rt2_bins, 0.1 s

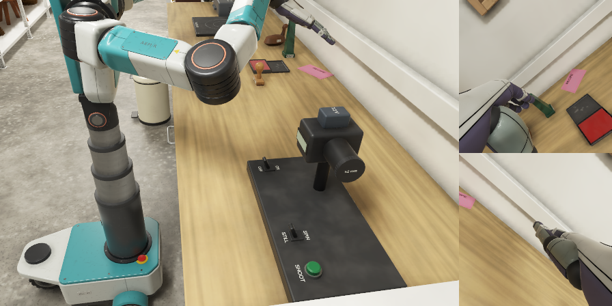R 566 -148 1102, 0 0 -100, 100 0 0, 25, tips 59 103 74, 27 140 93, 5 147 100, -17 140 95, -40 120 81. L 534 323 1154, 0 0 -100, -100 0 0, 93, tips 15 10 122, 21 -103 119, 4 -105 123, -13 -106 119, -28 -102 98. Camera 237 -1065 1431, 14 80 -58, 99 -16 2

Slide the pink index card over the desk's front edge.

0 129 131 126 128 128 130 186 128 128 128 128 128 128 128 129 127 128 128 128 128 128 128 128 128 128 128 128 128 0 128 128 128 128 128 128 128 128 128 128 128 128 128 128 128
